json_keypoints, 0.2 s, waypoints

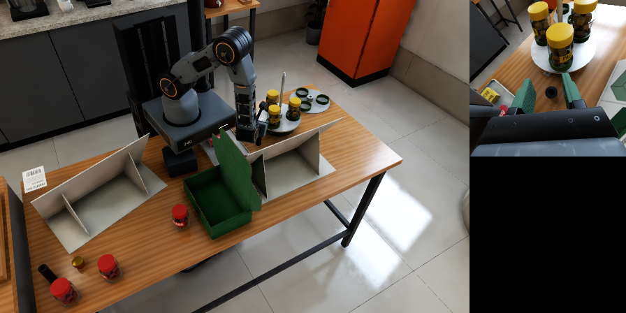R 246 263 927, -48 74 -47, 84 54 -1, 48. Base. Camera 1053 -457 1864, -55 41 -73, 59 81 0
{"arm": {"points": [303.5, 174.7, 983.3, 217.1, 245.1, 927.3, 274.0, 281.7, 926.6]}, "base": [0.0, 0.0, 0.000]}

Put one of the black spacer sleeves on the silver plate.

{"arm": {"points": [301.9, 181.0, 964.2, 215.5, 251.3, 908.2, 272.2, 288.0, 907.5]}, "base": [0.1, 0.0, 0.000]}
